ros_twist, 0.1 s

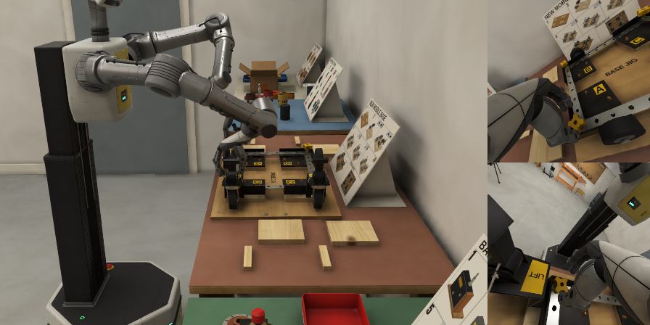R 538 -336 920, 0 0 -100, -95 32 0, 48, tips 13 19 134, 26 83 136, 7 83 136, -11 44 71. L 546 23 920, 0 0 -100, -99 -17 0, 48, tips 13 -19 134, 26 -83 135, 7 -83 136, -11 -43 71. Base. Camera 632 -1946 1508, -3 94 -33, 100 2 -2

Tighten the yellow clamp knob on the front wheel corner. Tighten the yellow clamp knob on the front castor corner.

right_twist: {linear: {x: 0.001, y: 0.003, z: 0.033}, angular: {x: 0.00, y: 0.00, z: 0.00}}
right_gripper: {position: 0.047}
right_thumb: {thumb_x: 0.000, thumb_y: 0.000, thumb_z: 0.000}
right_index: {index_x: 0.000, index_y: 0.000, index_z: 0.000}
right_middle: {middle_x: 0.000, middle_y: 0.000, middle_z: 0.000}
right_ring: {ring_x: 0.000, ring_y: 0.000, ring_z: 0.000}
left_twist: {linear: {x: 0.001, y: -0.003, z: 0.037}, angular: {x: 0.00, y: 0.00, z: 0.00}}
left_gripper: {position: 0.048}
left_thumb: {thumb_x: 0.000, thumb_y: 0.000, thumb_z: 0.000}
left_index: {index_x: 0.000, index_y: 0.000, index_z: 0.000}
left_middle: {middle_x: 0.000, middle_y: 0.000, middle_z: 0.000}
left_ring: {ring_x: 0.000, ring_y: 0.000, ring_z: 0.000}
cmd_vel: {linear: {x: 0.000, y: 0.000}, angular: {z: 0.00}}
